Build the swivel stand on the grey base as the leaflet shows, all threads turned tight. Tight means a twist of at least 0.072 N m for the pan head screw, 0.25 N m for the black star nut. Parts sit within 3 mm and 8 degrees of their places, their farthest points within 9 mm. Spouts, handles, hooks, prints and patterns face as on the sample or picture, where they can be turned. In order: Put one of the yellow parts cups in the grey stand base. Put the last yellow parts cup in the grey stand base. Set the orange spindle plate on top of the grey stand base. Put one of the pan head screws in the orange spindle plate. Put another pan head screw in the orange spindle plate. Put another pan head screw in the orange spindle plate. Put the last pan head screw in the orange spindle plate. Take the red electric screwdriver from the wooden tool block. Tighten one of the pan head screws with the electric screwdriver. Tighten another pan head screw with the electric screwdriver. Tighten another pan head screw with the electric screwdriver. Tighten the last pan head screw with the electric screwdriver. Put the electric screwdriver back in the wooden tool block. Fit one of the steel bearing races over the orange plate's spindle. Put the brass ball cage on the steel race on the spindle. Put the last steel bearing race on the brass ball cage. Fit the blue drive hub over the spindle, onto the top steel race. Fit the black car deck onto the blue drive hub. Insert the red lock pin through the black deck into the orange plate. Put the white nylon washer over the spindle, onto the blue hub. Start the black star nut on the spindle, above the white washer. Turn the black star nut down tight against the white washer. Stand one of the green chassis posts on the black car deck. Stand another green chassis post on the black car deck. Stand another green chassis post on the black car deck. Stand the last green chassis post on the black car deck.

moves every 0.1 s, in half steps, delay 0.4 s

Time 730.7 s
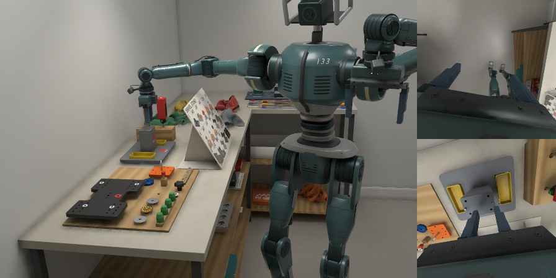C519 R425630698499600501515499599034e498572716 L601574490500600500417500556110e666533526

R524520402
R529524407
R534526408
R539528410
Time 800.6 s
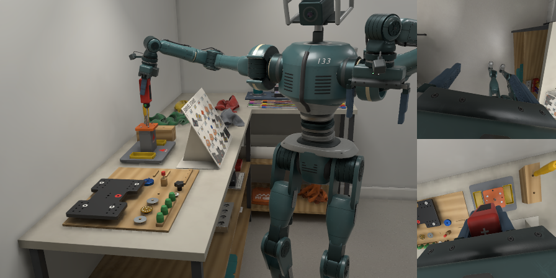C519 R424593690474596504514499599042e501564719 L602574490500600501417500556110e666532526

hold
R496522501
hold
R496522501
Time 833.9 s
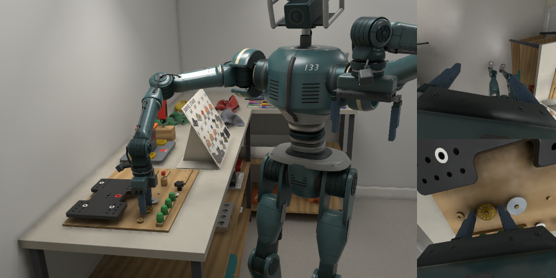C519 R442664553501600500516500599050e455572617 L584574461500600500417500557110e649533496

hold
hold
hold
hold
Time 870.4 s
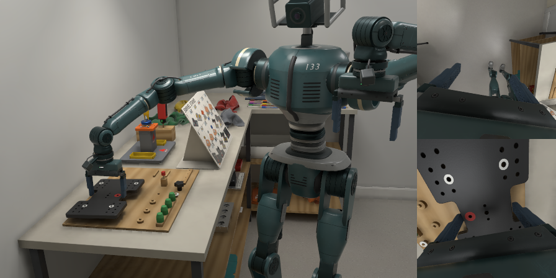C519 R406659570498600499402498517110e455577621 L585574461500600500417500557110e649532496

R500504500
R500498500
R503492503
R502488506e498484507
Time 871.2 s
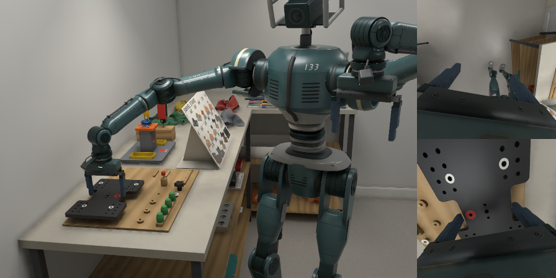C519 R405658571500600500401500517110e455577620 L584574461500600500417500557110e649533496

hold
hold
hold
R498502501486500496500
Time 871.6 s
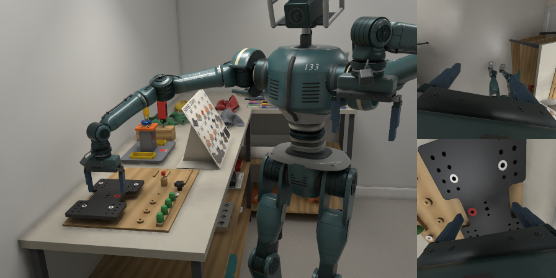C519 R405654570501600500401501517110e455574620 L584574461500600500417500557110e649532496

R494502502477498493500
R493508504479500494500
R496514501486500496500
R500514500493500498500
R502514499
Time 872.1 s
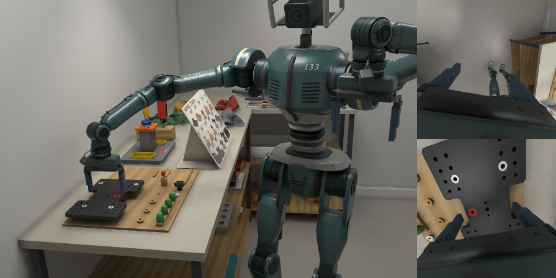C519 R405655570503600494401504517110e455574622 L585574461500600501418500557110e649532496

R504508499499500503500
R508504498499500504500
R506502500501500504500
R506502498502500506500
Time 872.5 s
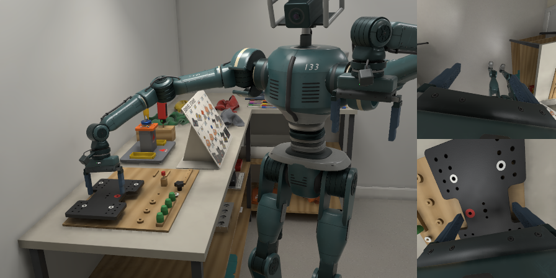C519 R405657571505599485402507516110e455576625 L584574461500600500417500557110e649532496

R506502498500500506500
R506502500501500504500
R504504501501500504500
R504508499
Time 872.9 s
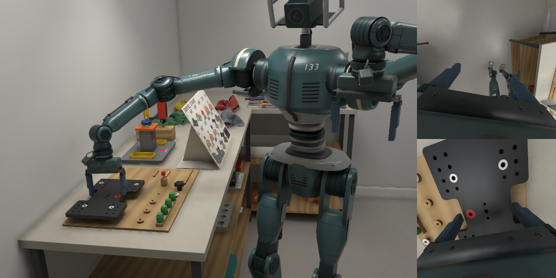C519 R406658571502599485401505516110e455576627 L584574461500600500417500557110e649532496

R502512499508500500500
R504518499516498499500
R504520499518498498500
R502522499518500498500
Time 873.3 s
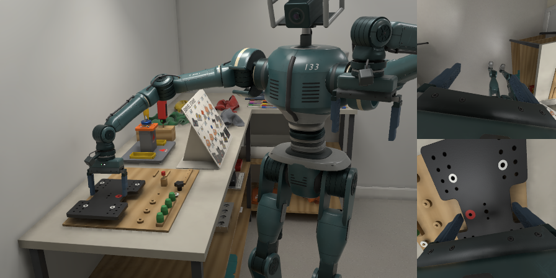C519 R406658570498599486401501516110e454575629 L585574461500600500418500557110e649532496

R503522501513500500500
hold
hold
R500516500
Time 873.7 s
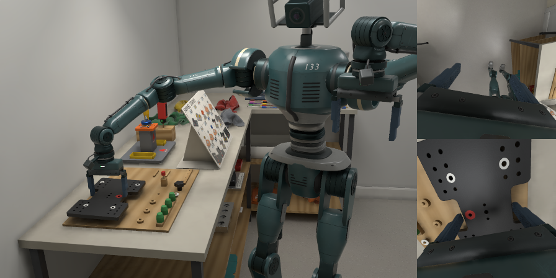C519 R407659570501600496401501516110e455576623 L585574461500600500418500557110e649532496

R500510500
R500504500
R500498500
R499492503
R499488504
R501482502
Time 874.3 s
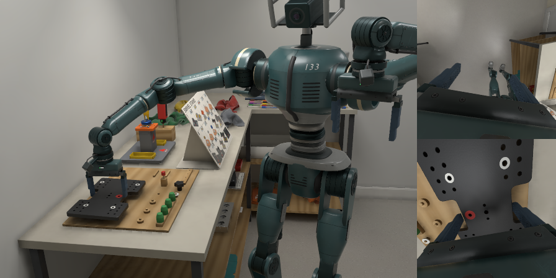C519 R407659570501600499401501516110e455576620 L585574461500600500417500557110e649533496

R497480497
R499486496
hold
R500500500
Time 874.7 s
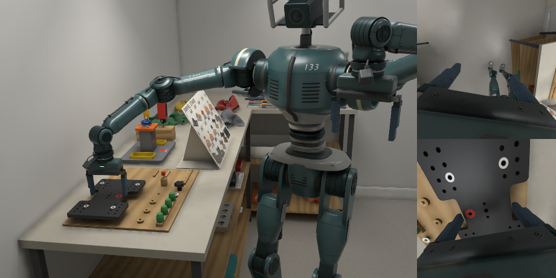C519 R407657571500600500401500516110e455575622 L585574461500600500417500556110e649533496

hold
hold
R502502499490500507500
R504502499481500512500
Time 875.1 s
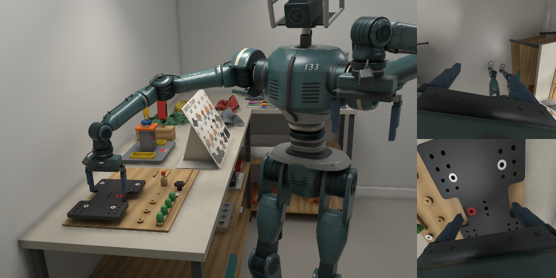C519 R407654570500600500401500516110e454574622 L584574461500600500418500557110e649532496

R503506501481502512500
R502512499488502508500
R501516497495500504500e499500504
R500514500e498500494
R496508501499500498500
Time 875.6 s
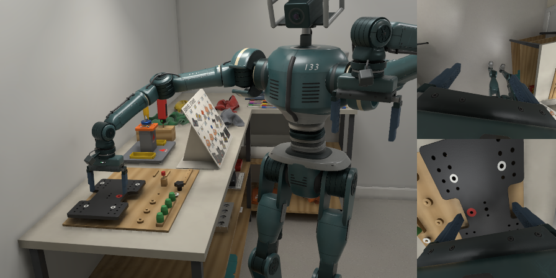C519 R407655570496600495401497516110e454573628 L584574461500600501418500557110e649532496

R494504502499500496500
R494502500498500494500
R494502502500500494500
R494502502500500494500
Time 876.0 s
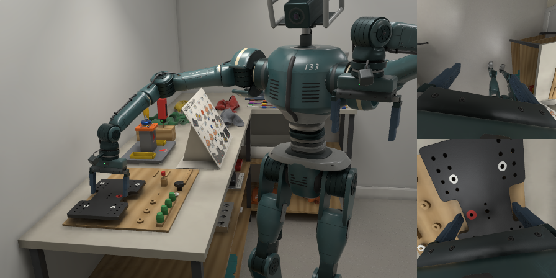C519 R407657570491599487402494517110e454573631 L584574461500600500417500556110e649532496

R496502499499500496500
R494506502499500496500
R496510501501500497500
R496516501508500498500
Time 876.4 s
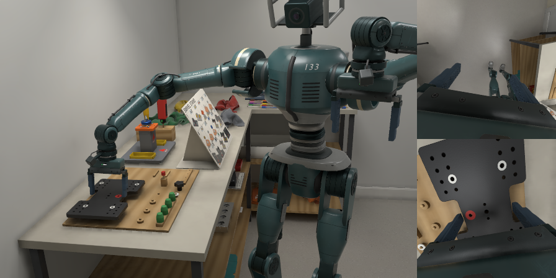C519 R406658570495599487401498517110e454574629 L585574461500600500417500557110e649532496

R499520503515500495500
R499522503520500496500
R499522503519500500500
R497520503511500503500
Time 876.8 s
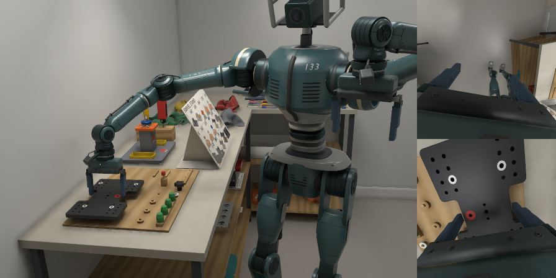C519 R405658570498599486401500517109e454575627 L585574461500600500417500557110e649532496

hold
hold
hold
R496504501
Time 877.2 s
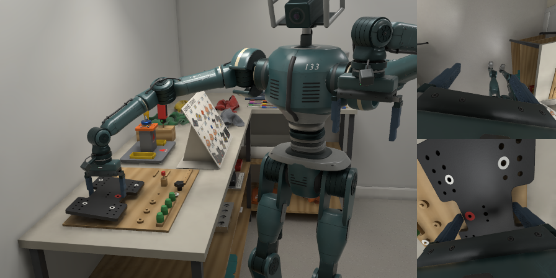C519 R406660570502600498401503517110e455577619 L585574461500600500417500557110e649532496

R498498501
R501494502
R501494504
R499490504
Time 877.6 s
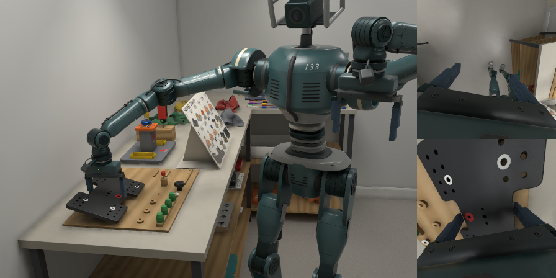C519 R406660570503600499401503517110e456578618 L585574461500600500417500556110e649532496

R498486501
R499482496
R500482494
R501488496
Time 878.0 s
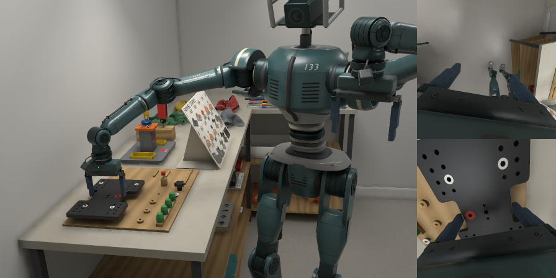C519 R406659571502600499401502517110e455576620 L584574461500600500418500557110e649532496

hold
hold
hold
hold
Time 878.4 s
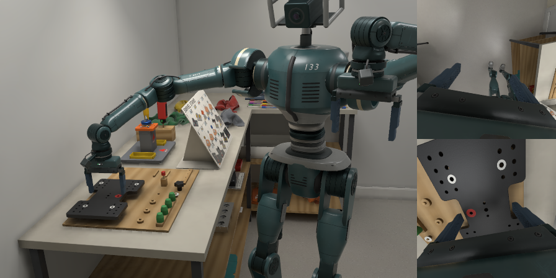C519 R406655570501600499401501517110e455575621 L584574461500600500417500557110e649532496

R499502503488498495500
R497502505477498493500
R496508508479498494500
R497514503486498496500
R499516498
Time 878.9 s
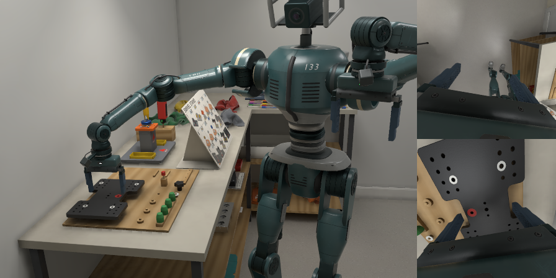C519 R406655570501600499401501517110e455574621 L584574461500600500418500557110e649532496

R502514499
R504508499501500502500
R506504500501500504500
R506502500499500504500
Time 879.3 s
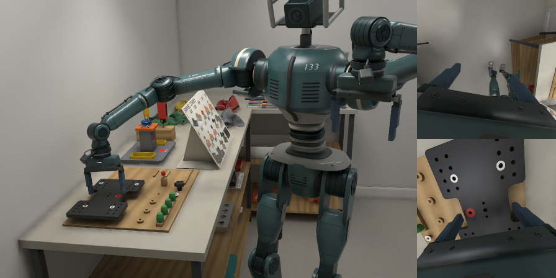C519 R405656571505599486401507515110e455576626 L584574461500600500418500557110e649532496

R506502500500500506500
R506502498502500506500
R506502498501500504500
R504506499501500504500
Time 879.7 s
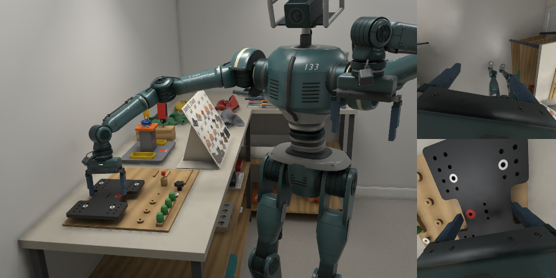C519 R406658571503599485401506515110e455577626 L584574461500600500417500557110e649532496

R504510499e499494498
R504514499509500501500
R504520499516498499500
R504522499518498498500
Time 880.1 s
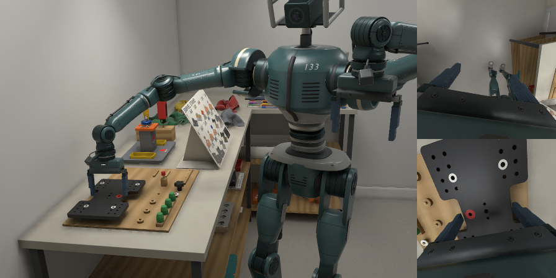C519 R407658570499599486401502515110e455576629 L585574461500600500418500557110e649532496

R502524499518500498500
hold
hold
hold
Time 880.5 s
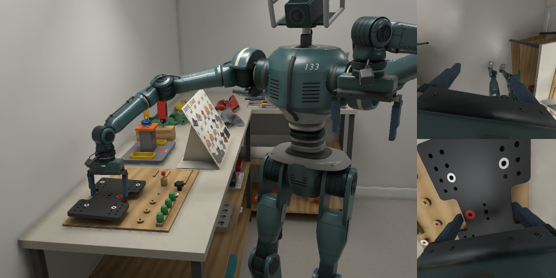C519 R407659570500600493401501515110e454575625 L585574461500600500418500557110e649532496

R502516499
R500510500
R500504500
R498496501
R499492504501498502500
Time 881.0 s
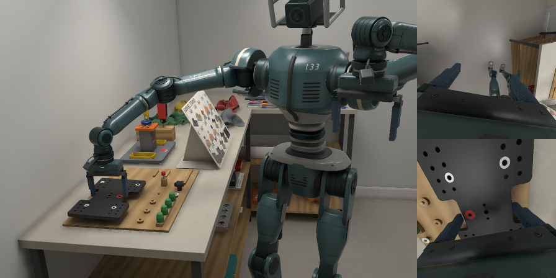C519 R407659570501600499401502515110e455576620 L585574461500600500418500557110e649533496

R500486506
R499482503501500502500
R499478496
R498486494
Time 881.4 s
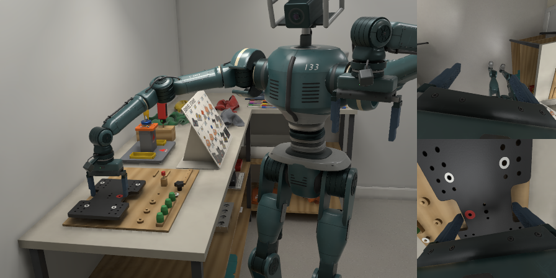C519 R407658570501600499401501514110e455576621 L584574461500600500417500556110e649533496

hold
hold
hold
hold
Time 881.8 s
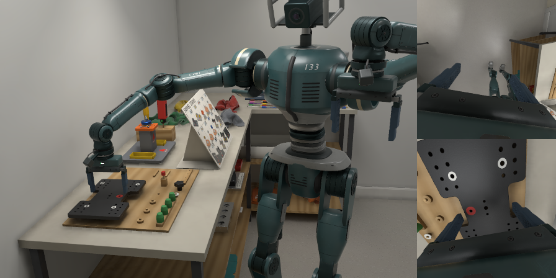C519 R407654571500600500401500514110e454574623 L584574461500600500417500557110e649532496

R502502499490502507500
R503504497481502514500
R504510499481502512500
R504516499488502508500
R502516499
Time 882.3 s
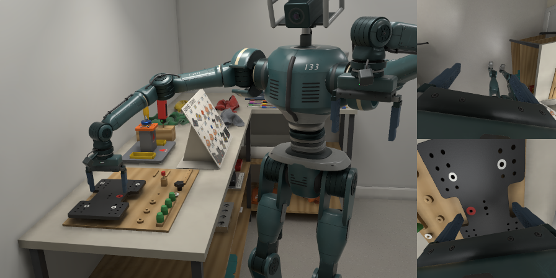C519 R407655570500600499401500514110e454573622 L584574461500600500418500557110e649532496

R499512498498500501500
R496508499499500498500
R494504502499500496500
R494502502498500494500
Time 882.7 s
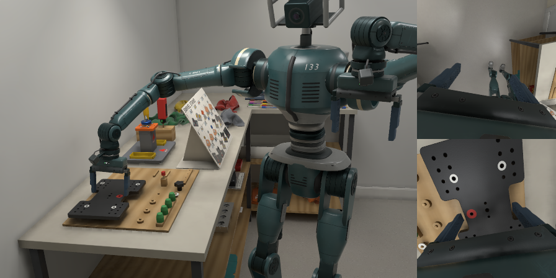C519 R408657570491599488402493516110e454573631 L584574461500600500417500557110e649532496

R494502502498500494500
R494502500500500494500
R496504499500500494500
R496508501
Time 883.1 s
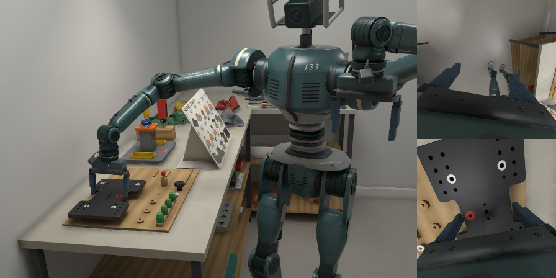C519 R407658570493599487401495516110e454574631 L584574461500600500417500557110e649532496

R496514501501500497500
R497518503507500496500
R497522503515500495500
R499524503519500494500
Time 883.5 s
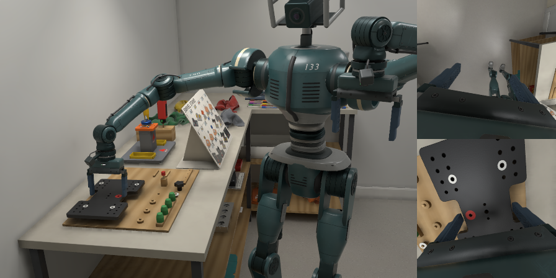C519 R406658570497599486401499516110e454575629 L585574461500600500418500557110e649532496

R501526502519500494500
R501526504
hold
hold
